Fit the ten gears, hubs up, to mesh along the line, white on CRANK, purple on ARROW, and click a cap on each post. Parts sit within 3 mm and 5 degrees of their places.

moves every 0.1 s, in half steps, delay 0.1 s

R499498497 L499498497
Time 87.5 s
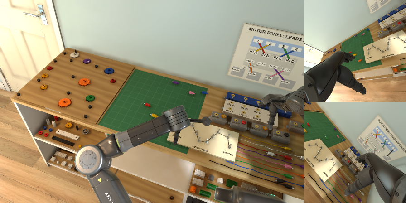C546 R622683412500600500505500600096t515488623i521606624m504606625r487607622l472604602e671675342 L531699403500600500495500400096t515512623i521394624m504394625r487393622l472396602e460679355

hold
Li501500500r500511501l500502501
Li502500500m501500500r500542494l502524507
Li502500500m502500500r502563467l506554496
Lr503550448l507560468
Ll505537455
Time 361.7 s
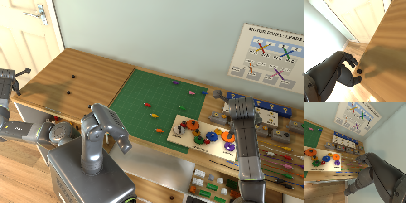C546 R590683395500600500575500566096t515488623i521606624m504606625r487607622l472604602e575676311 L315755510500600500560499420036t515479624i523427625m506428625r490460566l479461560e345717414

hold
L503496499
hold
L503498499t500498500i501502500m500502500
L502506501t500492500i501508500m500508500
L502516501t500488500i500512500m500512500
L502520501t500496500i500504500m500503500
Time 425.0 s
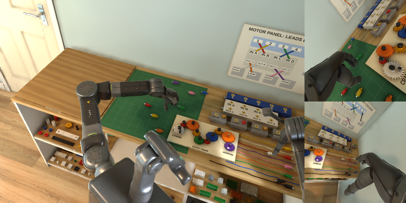C546 R626683378500600500571500570096t515488623i521606624m504606625r487607622l472604602e616676294 L528740475501600500434500425036t515479624i523428625m506427626r490460566l479461559e431695444

L382498530502464501500
L380496526500464500500
L381498524499464502500
L380498521499464502500
L381498520499464502500
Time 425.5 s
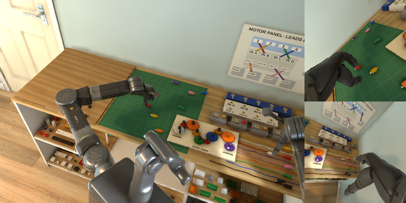C546 R626683378500600500571500570096t515488623i521606624m504606625r487607622l472604602e616676294 L499740482500600500460500408036t515479624i523428625m506427626r490460566l479461559e412700434

L381498517500464500500
L379498516502464501500
L378498513502466501500
Re502500501 L378496510499468502500e450524445
L379496509499470502500e453526447
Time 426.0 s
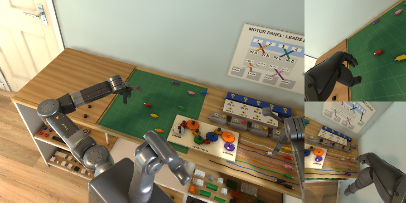C546 R626683378500600500571500570096t515488623i521606624m504606625r487607622l472604602e616676294 L469740487500600500489500401036t515479624i523428625m506427626r490460566l479461559e397704420

L380498507500470500500e459526446
L378498506500472500500e461522442
L378498506500474500500e464520444
L382504503502478501500e470516446
L389514503502482501500e472516447
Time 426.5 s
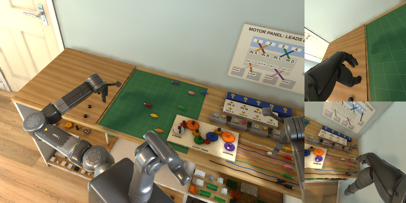C546 R626683378500600500571500570096t515488623i521606624m504606625r487607622l472604602e615676294 L439740489501600500513500401036t515479624i523428625m506427626r490460566l479461559e388710406

L412530501499490502500e478514456
L438542501e485512467
L465544499
L481542500
L494530498
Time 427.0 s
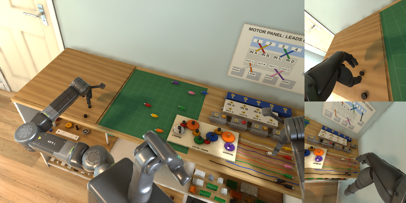C546 R626683378500600500571500570096t515488623i521606624m504606625r487607622l472604602e615676294 L422749489500600499519499402036t515479624i523428625m506427626r490460566l479461559e384712398

L499524497
L501514498
L501510498
hold
hold
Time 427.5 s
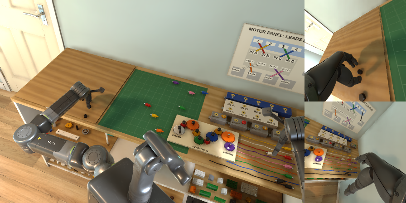C546 R626683378500600500571500570096t515488623i521606624m504606625r487607622l472604602e616676294 L421755489500600500519500402036t515479624i523428625m506427626r490460566l479461559e384712398

hold
hold
hold
L502496497
L504496498
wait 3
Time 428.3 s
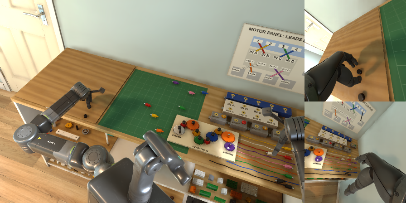C546 R626683378500600500571500570096t515488623i521606624m504606625r487607622l472604602e615676294 L422755489500600500519500402036t515479624i523428625m506427626r490460566l479461559e384712398

L501508498t500494500i500505500m500507500
L502520497t500488500i500511500m500512500
L502524497t500488500i500511500m500512499
L501516498t500495500i500505500m500506499
L501508498t500498500i500502500m500501500
Lt500497498m500502499
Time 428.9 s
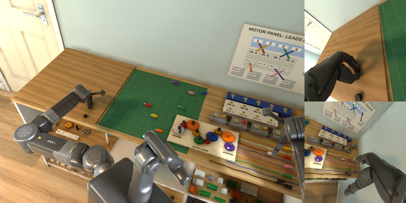C546 R626683378500600500571500570096t515488623i521606624m504606625r487607622l472604602e615676294 L422759489500600500519500402014t515468625i523438625m506439625r490460566l479461559e384712398

Lt501492498i500503499m500504499r500500497l500500497
Lt501493498m500504498l501500497
Li499503499m500505498r500500497
Li499503499r500500497l501499497
Lt500494498
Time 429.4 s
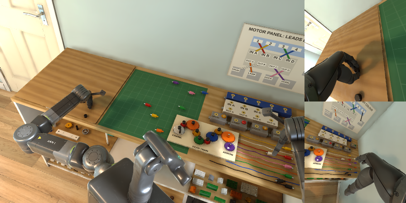C546 R626683378500600500571500570096t515488623i521606624m504606625r487607622l472604602e615676294 L422759489500600500519500402011t515466624i523439625m506440625r491460562l479461556e384712398

Lr500500497l500500498
Lr499500497l500500498
hold
hold
Lm500504499r500499498l500499498
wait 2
Lr500498499l500499499
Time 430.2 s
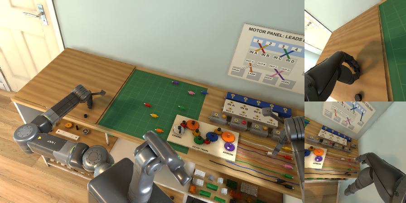C546 R626683378500600500571500570096t515488623i521606624m504606625r487607622l472604602e615676294 L422759489500600500519500402011t515466624i523440625m506440625r490458556l478459551e384712398

hold
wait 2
L499488497
L501470498e502508501
L511438498500504500500
L528416497500510500500
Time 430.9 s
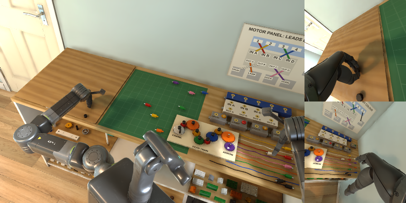C546 R626683378500600500571500570096t515488623i521606624m504606625r487607622l472604602e616676294 L422754489500600499518499402011t515466624i523440625m506440625r490457556l478458551e384712398

L560414495502516501500
L586432495500518500500
L609460493500522500500
L620482493500524500500
L624496491500524500500
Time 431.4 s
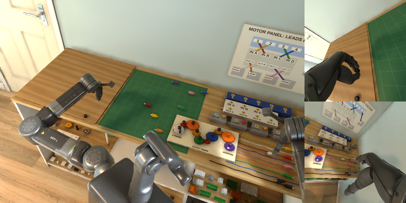C546 R626683378500600500571500570096t515488623i521606624m504606625r487607622l472604602e616676294 L444740488500600500502500400011t515466624i523440625m506440625r490457556l478458551e389708409

L625498489500524500500
L626496487500526500500
L625496486501528498500
L624496484501530498500
L625498482501530498500
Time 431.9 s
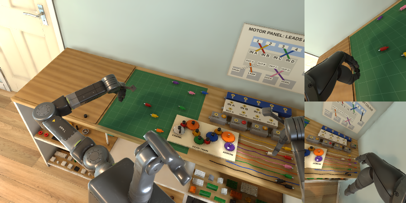C546 R626683378500600500571500570096t515488623i521606624m504606625r487607622l472604602e616676294 L474740486500600500479500402011t515466624i523440625m506440625r490457556l478458551e400703424

L624496479500530500500
L623496478500532500500e568478557
L624496476500532500500t499494499m500505498e571476552
L623496474501532498500e576474548
L621498470501532498500e581478544
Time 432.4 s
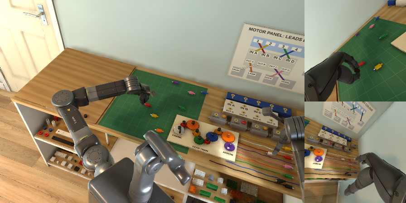C546 R626683378500600500571500570096t515488623i521606624m504606625r487607622l472604602e615676294 L505740481500600500454500411011t515467624i523440625m507441625r490457556l478458551e417698437

L619496469501532498500
L620496464500532500500t500495498i500501500m499504498
L618496463500530500500r500500501l501500501
L620498460500530500500t500496499m500503499
L619496457499530497500r500500502l500501502e596484520
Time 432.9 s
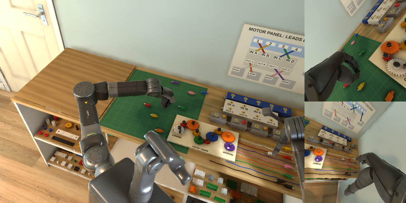C546 R626683378500600500571500570096t515488623i521606624m504606625r487607622l472604602e616676294 L534740474499600500432499426011t515467624i523440625m506441625r490458557l479458551e439694446

L619498454501530498500m500503499
L614496454501528498500t500495499
L614498451501528498500
L615496449501528498500l501500500
L614498447500526500500t500496499e602496491
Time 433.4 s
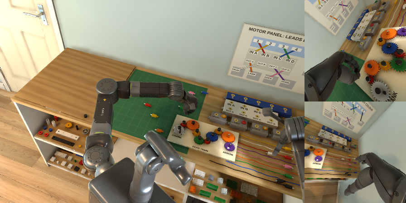C546 R626683378500600500571500570096t515488623i521606624m504606625r487607622l472604602e616676294 L563740463500600500416500445012t515467624i523440625m506440625r490458558l478459553e463692448

L612496446501524498500e607494485
L611496445501522498500t500495498m500504498e604498478
L610496442501520498500t500496499e608506471
L607498442500518500500t500495499e606506463
L603500445498516499500t500494498e603508456
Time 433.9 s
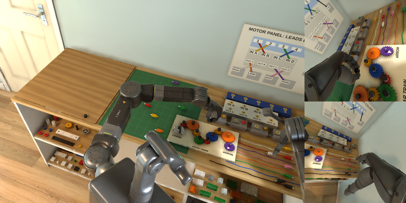C546 R627683378500600500571500570096t515488623i521606624m504606625r487607622l472604602e616676294 L591740449499600500408499461012t515467624i523440625m506441625r490458558l479459553e489692443

L592502452t500494499m500503499r500500499e593508454
L575506460t500494498l500499499
L554514470501500498500t500493498i500502499m500504498
L536518480t500496499i500501500m500503499
L518520490
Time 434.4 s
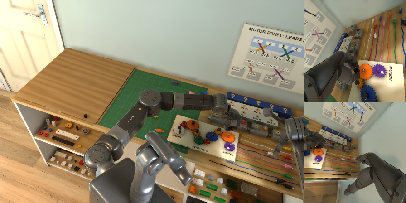C546 R627684378500600500571500570096t515488623i521606624m504606625r487607622l472604602e615676294 L609743440500600500406499465011t515467624i524440625m506440625r490458557l478458552e507694433

L506520494r500500501l500501501
L499516497
L498510499
hold
hold
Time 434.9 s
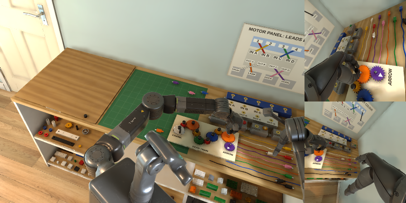C546 R627683378500600500571500570096t515488623i521606624m504606625r487607622l472604602e615676294 L610747440500600500406500465012t515467624i524440625m506440625r490458558l478459553e508696433

hold
hold
hold
L494498501
L492498502
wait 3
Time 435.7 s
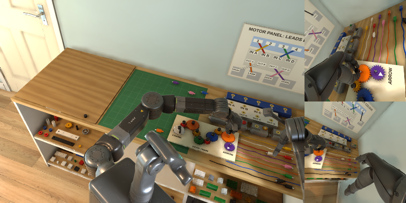C546 R627683378500600500571500570096t515488623i521606624m504606625r487607622l472604602e616676294 L609747440500600500406500465012t515467624i524440625m506440625r490458558l478459553e507696433

L498506499
L500516500
L500518500
L497514501
L497510501
L496508500
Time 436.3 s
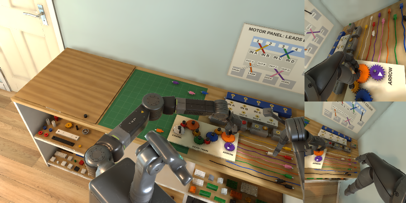C546 R627684378500600500571500570096t515488623i521606624m504606625r487607622l472604602e616676294 L610750440500600500406500465012t515467624i524440625m506440625r490458558l478459553e508699433

L498506499t501496499
L498506499
L497504501
L496502500
hold
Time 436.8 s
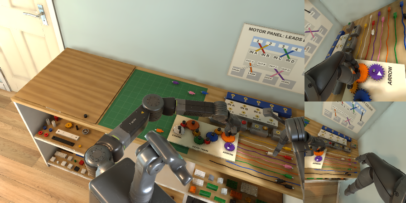C546 R627683378500600500571500570096t515488623i521606624m504606625r487607622l472604602e615676294 L610752440500600500406500465012t516467624i524440625m506441625r490458558l478459553e508699433

hold
hold
Lt500497499m500502499
Lt500501500i500501500m500501500
Li500499500m500499500
L498496499t500502500i500498500m500498500
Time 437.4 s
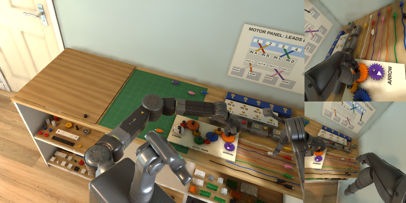C546 R627684378500600500571500570096t515488623i521606624m504606625r487607622l472604602e615676294 L610752440500600500406500465013t515468624i524440625m506440625r490458558l478459553e508699433

L498490499t500502500i500497500m500497500
L498482499t500502500i500497500m500497500
L501476503502500497500m500497500r500501502l500500501
L507474504503500492500r500502503l500500503
L512480507505500489500i500499500r500502504e501492498
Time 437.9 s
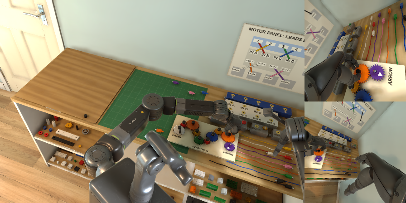C546 R627683378500600500571500570096t515488623i521606624m504606625r487607622l472604602e615676294 L611749441502600501406502465019t515470624i524436625m506436625r490459560l478459554e507698433

L516488508504500486500r500502503l500500503
L513496506505500489500t500501500r500501503
L506502502503500492500r500500503l501501503
L500504500r500499503
L497508501l501501502
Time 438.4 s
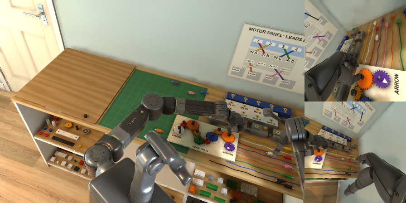C546 R627684378500600500571500570096t515488623i521606624m504606625r487607622l472604602e615676294 L614748442510599504407510466021t515471624i524435625m506435625r490460565l479460558e507698433

L497514501
L497524501
L497532501
L497538501
Lt500501501
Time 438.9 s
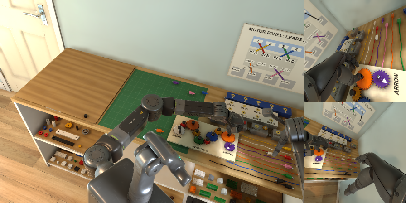C546 R626683378500600500571500570096t515488623i521606624m504606625r487607622l472604602e615676294 L614749442511599504407511466020t515470623i524435625m506435625r491460566l479461559e508700433

L499532502
L500514504t500502502
L498496503
L494490501500500504500t500503502
L487490494498500506500
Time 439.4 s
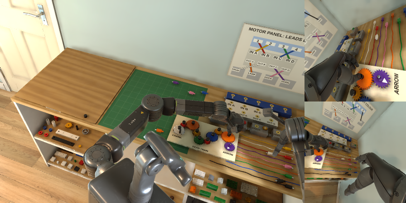C546 R627684378499600500571501570096t515488623i521606624m504606625r487607622l472604602e616676294 L614749442508600503406509466020t516470625i524435625m506435625r491460566l479461559e508699433

L480494490496500510500
L476502490495500511500t500501500
L481514493496500510500t500499499
L490524496498500506500e507504497
L496520500
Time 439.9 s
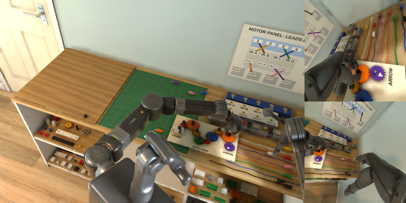C546 R627683378500600500571500570096t515488623i521606624m504606625r487607622l472604602e616676294 L610751440500600500406500465021t515471625i524435625m506435625r491460566l479461559e508699433

L497510501
hold
hold
hold
hold
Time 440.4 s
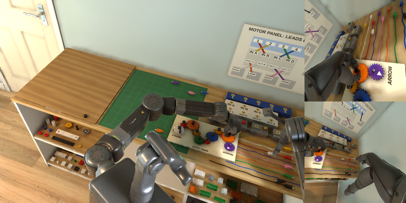C546 R627683378500600500571500570096t515488623i521606624m504606625r487607622l472604602e616676294 L610753440500600500406500465021t515471625i524435625m506435625r491460566l479461559e508699433

hold
hold
L498500499
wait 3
Lt500497500i500503500m500503500
Lt500495500i500505500m500505500
Lt500495500i500505500m500505500
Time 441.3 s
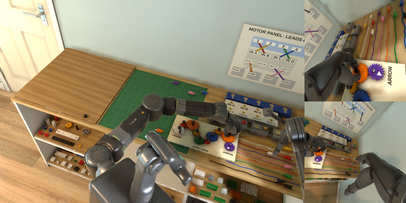C546 R627683378500600500571500570096t515488623i521606624m504606625r487607622l472604602e616676294 L610753440500600500406500465018t515470625i524437625m506437625r491460566l479461559e508699433

Lt500496499i500502499m500501499
Lt500492498i499502499m500502499r500500497l500500498
L498496499t500492497m500502498
L498494499t500491498i499503500m500504499l501500497
L498492499i500503499r499500497
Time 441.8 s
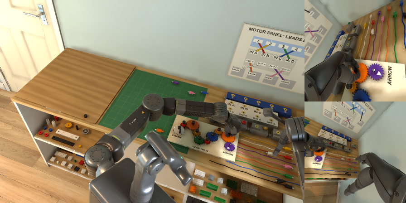C546 R627683378500600500571500570096t515488623i521606624m504606625r487607622l472604602e616676294 L610753440500600500406500465011t515467624i523440625m507440625r491460563l479461557e508699433

L498490499l501500498
L497490501r500500497l500500498
Lr500500497l500500498
Ll500500498
Lr500499497l500499498
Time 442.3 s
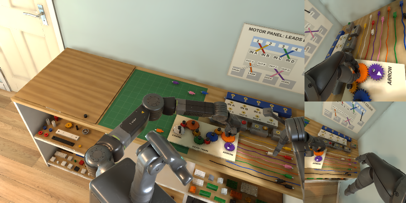C546 R627683378500600500571500570096t515488623i521606624m504606625r487607622l472604602e616676294 L610752440500600500406500465011t515467625i524441625m507440625r490460559l479461554e508699433

hold
Lt500496499i500501500m500502499r500500499
Lt500499500i500499500m500499500r500501501l500501501
L498490499t500501500
L498486499t500501500i500498500m500498500r500500501
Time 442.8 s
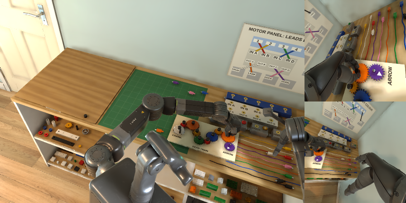C546 R627683378500600500571500570096t515488623i521606624m504606625r487607622l472604602e616676294 L610752440500600500406500465014t515469625i524440625m507439625r490460558l478461553e508698433

L498474499t500502500i500497500m500497500
L496456500t500503500i500497500m500497500r500500501
L477444514t500508500i500491501m500492500r500500503l500500503
L444448536t500509499i500489501m500491500r500500504
L412466558i500492500r500501503l500500503e421482547
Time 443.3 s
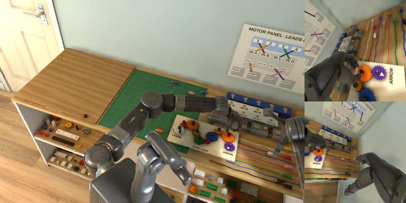C546 R627684378500600500571500570096t515488623i521606624m504606625r487607622l472604602e616676294 L606742443500600500406500465029t515476625i524431625m507431625r490460562l478461556e504694436

L395482569i500497500r500500502l500500503e404490551
L392494569500496500500r500500502l501500502e403500545
L392500569499490502500l501500502e403504538
L393498565499484502500r500500502e401500530
L391498564499478502500e401498522
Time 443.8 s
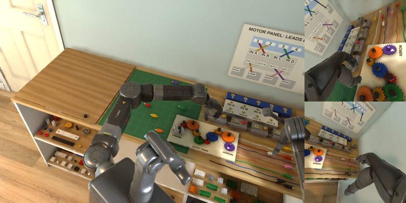C546 R627684378500600500571500570096t515488623i521606624m504606625r487607622l472604602e616676294 L581740459500600500408500460036t515479624i524428625m507428625r491460565l479461559e479693446

L388496562500474500500r500499501e404498517
L386498561500472500500e405500511
L385500558500470500500e409504506
L386498553500468500500e410502500
L383498547499466502500
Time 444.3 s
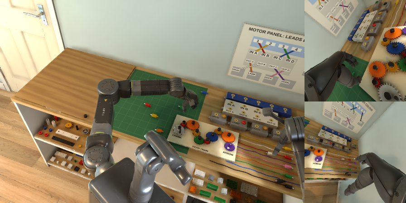C546 R626683378500600500571500570096t515488623i521606624m504606625r487607622l472604602e616676294 L553740474501600500421501439036t515479624i524428625m507428625r491460566l479461559e455693448

L381496543499466502500
L379498537499466502500
L377498534500464500500
L379498527500464500500
L376498524500462500500
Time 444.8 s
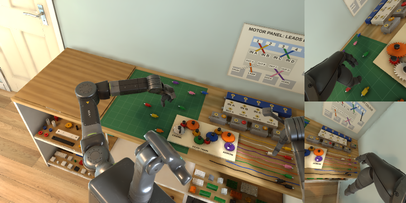C546 R626683378500600500571500570096t515488623i521606624m504606625r487607622l472604602e616676294 L523740483501600500442500418036t515479624i524428625m507428625r491460566l479461559e432696444

L376498516499462502500
L376496509501462503500
L375496504501462503500
L375498499500462500500
L374498494500464500500
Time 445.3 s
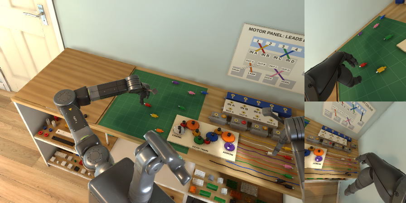C546 R626683378500600500571500570096t515488623i521606624m504606625r487607622l472604602e616676294 L493740485501600500471500404036t515479624i524428625m507428625r491460566l479461559e411700433

L374498489499464502500
L375498485499464502500
Re502500501 L377498481499466502500e436528433
L376498476500468500500e439534428
L377498474500470500500e445534423
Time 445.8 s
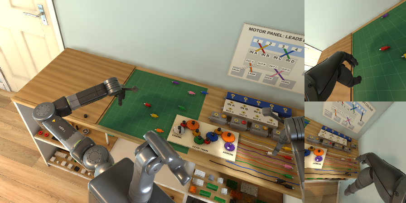C546 R626683378500600500571500570096t515488623i521606624m504606625r487607622l472604602e616676294 L462740482501600500501500400036t515479624i524428625m507428625r491460566l479461559e394706417

L376498471499470502500e449530420
L378496468499472502500e456528420
L379500466499476502500e458528412
L382506466500480500500e463528408
L396522470502486501500e472526414
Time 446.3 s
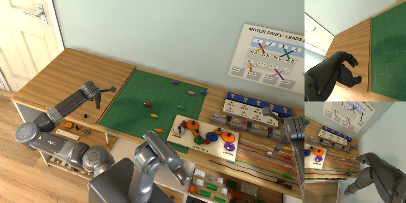C546 R626684378500600500571500570096t515488623i521606624m504606625r487607622l472604602e616676294 L432741474501600500523500403036t515479624i524428625m507428625r491460566l479461559e383713396

L420536478502492501500
L449546484
L470546491
L487540494
L495530497
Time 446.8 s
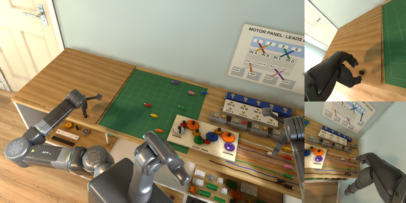C546 R626683378500600500571500570096t515488623i521606624m504606625r487607622l472604602e616676294 L419751471500600500526500403036t515479624i524428625m507428625r491460566l479461559e380716383

L499520497
L501512498
L501506498
hold
hold
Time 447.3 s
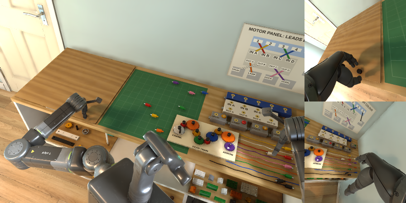C546 R626683378500600500571500570096t515488623i521606624m504606625r487607622l472604602e616676294 L419755471500600500526500403036t515479624i524428625m507428625r491460566l479461559e380716382

hold
hold
hold
L504496498
L506496499e502508504
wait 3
L500508500t500498500i500503500m500503500
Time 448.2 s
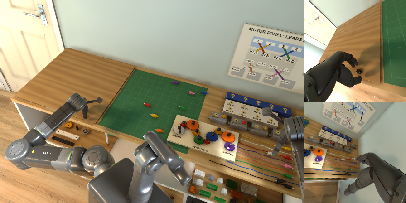C546 R626683378500600500571500570096t515488623i521606624m504606625r487607622l472604602e616676294 L420755471500600500526500403036t515479624i524428625m507428625r491460566l479461559e380717383

L500518500t500492500i500508500m500509500
L500522500t500488500i500512500m500512500
L501516498t500489500i500505500m500506500
L499508497t500497500i500506500m500505500
Lt500497500i500503500
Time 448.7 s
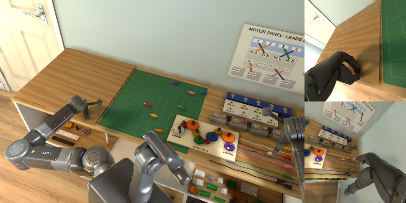C546 R626683378500600500571500570096t515488623i521606624m504606625r487607622l472604602e616676294 L420759471500600501526500403015t515468624i524438626m507438626r491460566l479461559e380717382

Lt500498499i500503499m499503499
Lt500493498i499503499m499504498r499500497l500500498
Li499503499
L500502500t500492498m500504499r500500497l501500497
Lr500500497
